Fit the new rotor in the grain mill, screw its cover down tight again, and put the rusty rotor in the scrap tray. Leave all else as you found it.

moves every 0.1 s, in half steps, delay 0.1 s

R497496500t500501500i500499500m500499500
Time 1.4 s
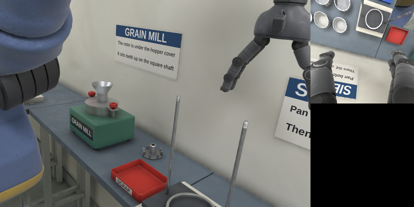C518 R565531385499600500420500559152t500408677i515590678m485590678e506428292

R479496518500496500500t500509500i500491500m500491500
R451496547500492500500t500512500i500488500m500488500
R433494566500488500500t500511499i500489499m500489499
R430492568500486500500t500509499i500490499m500490499
R428494567502488499500t500507500i500489500m500489500
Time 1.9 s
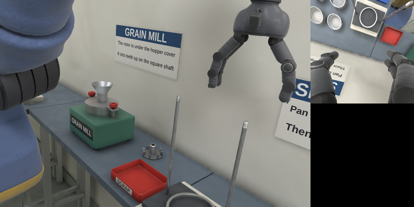C518 R553530397500600499415500553131t500422676i515576678m485576678e508425297

R428494567503488500500t500506500i500488500m500488500
R430494566501486502500t500506500i500488500m500488500
R430494569501486502500t500507500i500488500m500488500e532502534
R430494569503488503500t500508500i500488500m500488500e543514532
R431494567503488503500t500508500i500488500m500488500e531502536
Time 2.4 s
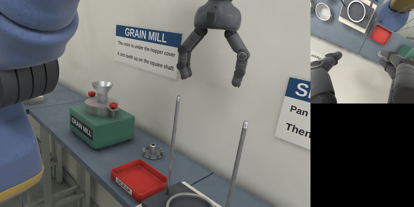C518 R534529416501600499409501542103t500433677i515558678m485558678e513422308

R430494569501486502500t500509500i500488500m500488500e538504544
R428492570503486500500t500509500i500488500m500488500e540508547
R448496550t500509500i500495500m500495500e527506532
R476496521503496503500t500509500i500495500m500495500
Rt500510500i500496500m500496500
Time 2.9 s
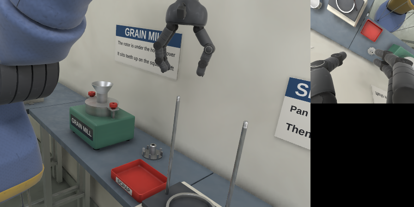C518 R520529430500600500406500533074t500447677i515544678m485544678e518420319

Rt500512500
Rt500504500i500496500m500496500
Rt500514498i500487498m500487498
Rt500504500i500497500m500497500
R493496501t500502500i500502500m500502500
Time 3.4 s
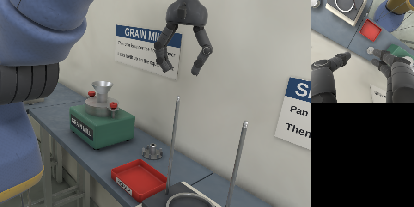C518 R521529430500600500406500533051t500461676i515534677m485534677e519421319

R493494501
hold
hold
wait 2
B496503498
B488508493
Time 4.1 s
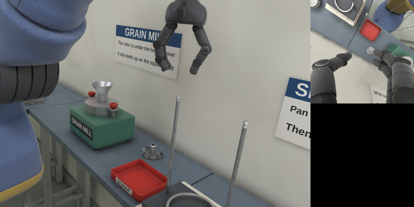C518 R520528430500600500406500533059t500459676i515540678m485540678e518421318

B478514488
B469520484
B461526479
B455531475
B451534473
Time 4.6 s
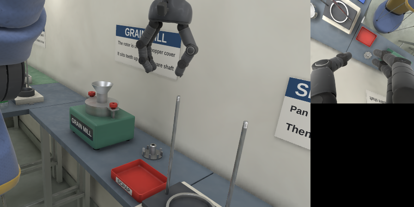C518 R504528414500600500408500539059t500459676i515540678m485540678e491421302

B449535472
B447536471
B448536471
B452533473
B457529476
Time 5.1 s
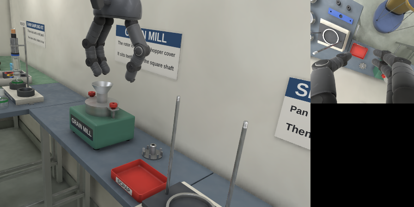C518 R473528391500600501413500549059t500459676i515540678m485540678e450421280

B463524480
B471519485
B481513490
B491507495
hold
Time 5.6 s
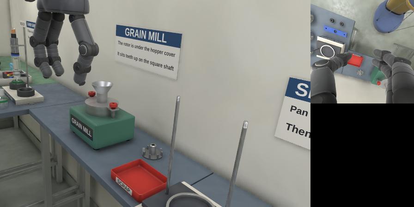C518 R455528379500600501416500554059t500459676i515540678m485540678e429421271

hold
hold
hold
hold
hold
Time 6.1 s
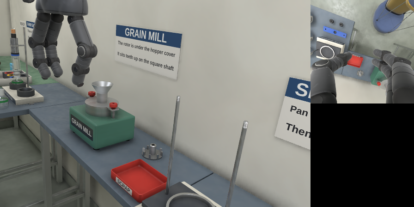C518 R455528379500600500416500554059t500459676i515540678m485540678e429421271

hold
hold
hold
R496496499
R497496498
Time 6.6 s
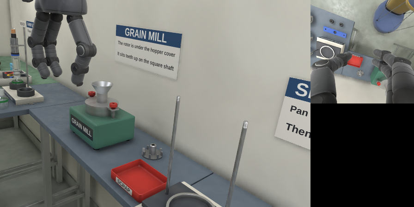C518 R456528379500600500416500554059t500459676i515540678m485540678e429421271

R500496497
R501496496503502500500
R502496494
R503496492503502500500
R503496492503502500500
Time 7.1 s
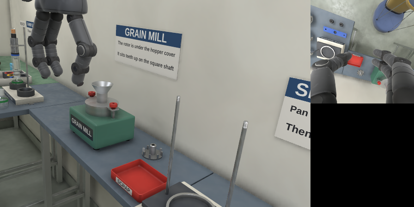C518 R457528378500600502416499555059t500459676i515540678m485540678e429423268

R501498491504502501500e498514476
R503496490504504501500e494516474
R505494489506504499500e497520470
R507496488506502499500e500522470
R507498488506502499500e500522470
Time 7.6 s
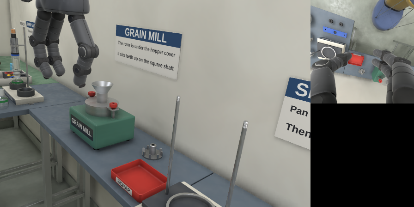C518 R459527375500600507418496557059t500459676i515540678m485540678e427427262

R508498486506504499500e498526469
R508496486507504500500e498528466
R508496486507504500500e499530464
R509498484507504500500e500532463
R509500484507504500500e500536463
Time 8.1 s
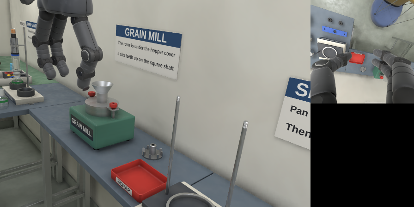C518 R462527371499599514420491559059t500459676i515540678m485540678e426433253

R509500484509504501500e500538463
R508500486509504501500e498538462
R508502486509504501500e501542461
R509504484509504501500e501546461
R509504487509504501500e502548460
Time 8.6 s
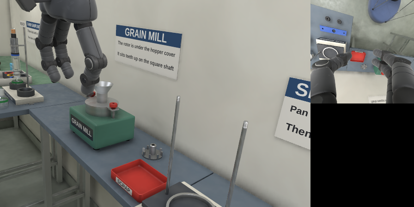C518 R465528367498598522422485561059t500459676i515540678m485540678e426444243

R509506487510502500500e503550462
R508506489510502500500e503552462
R507506490510502503500e504554464
R509508491510502503500
R508512493510502503500
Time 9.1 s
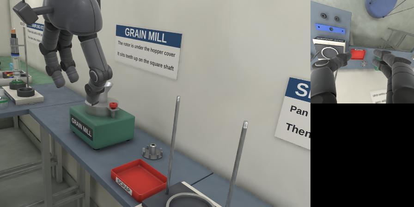C518 R468531364497595532424477561059t500459676i515540678m485540678e427457234

R506512495510502503500
R507512498510502503500
R506512502510500503500
R505514506512500501500
R504514508512500501500
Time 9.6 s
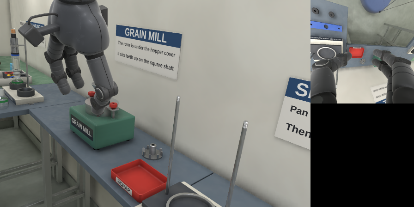C518 R471535363494591542425468558059t500459676i515540678m485540678e431473227

R504516508510498503500e516564485
R505516514510498503500e521566488
R504516518510498503500e521566491
R500514520510496503500e522564494
R500514524510494503500e524562498
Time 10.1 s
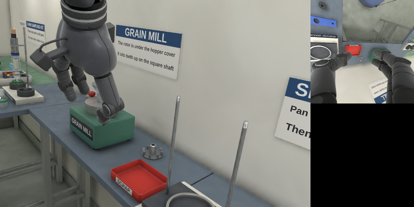C518 R473540367490585552425459552059t500459676i515540678m485540678e437491224

R500514527510494503500e524560500
R498514530509494501500e526558504
R497512535509494501500e527552507
R496512536509494501500e526550509
R495510541509492501500e526542512
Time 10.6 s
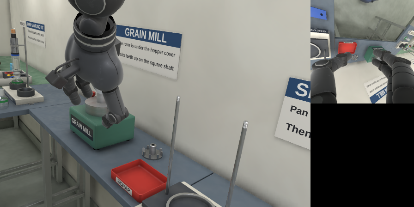C518 R473545376485579559423453544059t500459676i515540678m485540678e447509228

R493510544509492501500e527538514
R490510545509492501500e526536519
R491504546508490499500e526530522
R489504549508490499500
R486506549507490500500
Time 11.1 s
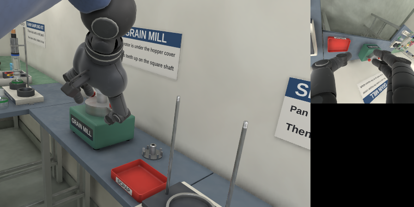C518 R471547387480575563421450534059t500459676i515540678m485540678e457520236

R485502551506490499500e532526531
R484500553506490499500e532520534
R480498555504488498500e536514539
R478500553505488496500e533512536
R476496557505488496500e535510540
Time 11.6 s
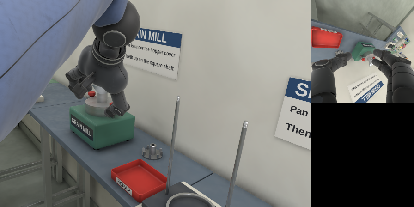C518 R467548403473571565417449522059t500459676i515540678m485540678e468527248

R476498557502488497500e533506546
R477496552504488495500e534506545
R475494551504488495500e531502542
R472494552502488494500e531494545
R472490552502488494500e532494548
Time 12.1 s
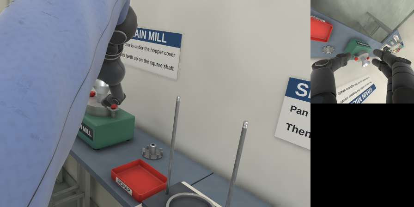C518 R462549416469571563413451512059t500459676i515540678m485540678e479528263

R472490549502488494500e529490546
R471492546500488493500e526486546
R471492546500488493500e524480545
R471492543499488492500e525480548
R472490542499490492500e520476547
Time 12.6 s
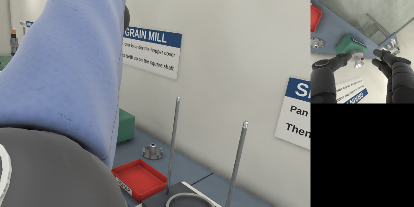C518 R455547429466573560410457501059t500459676i515540678m485540678e487523278

R472492539499490492500e519476541
R473490537499490492500e517472542
R474492536499490492500e515474541
R474494536499490492500e512472541
R475494531497492490500e513472537
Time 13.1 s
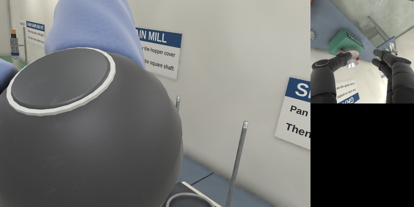C518 R448546439466576555407464492059t500459676i515540678m485540678e492515292

R474492528497492490500e510470537
R476494527497492490500e508470536
R478494526498492489500e505466534
R480494525498492489500e504466532
R479494522497492490500e504470528
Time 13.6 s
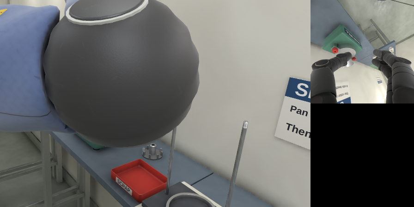C518 R442545447469581550405473485059t500459676i515540678m485540678e495505304

R480496520496494492500e503472530
R483494520497494490500e501468526
R484494518499494492500e498470523
R484496515499496492500e497472520
R487496515497496490500e499474522
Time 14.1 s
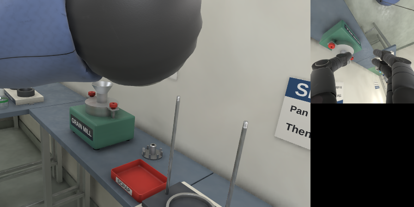C518 R438544452473584546404480480059t500459676i515540678m485540678e495495313

R488496513496496492500e498474523
R489496512498496493500e495474516
R490496510498496493500e496476512
R489496509498496493500e497480515
R491496509498498493500e498482513
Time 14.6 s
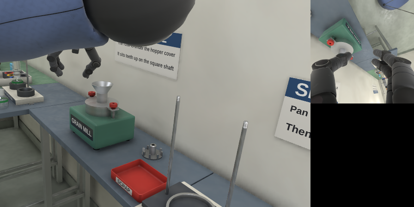C518 R436544455477587543404486477059t500459676i515540678m485540678e494487320

R492496507499498494500e496484509
R492496507499498494500e497486508
R492498507499498494500e497488508
R494496505498498496500e496488505
R495496504498498496500e498492503
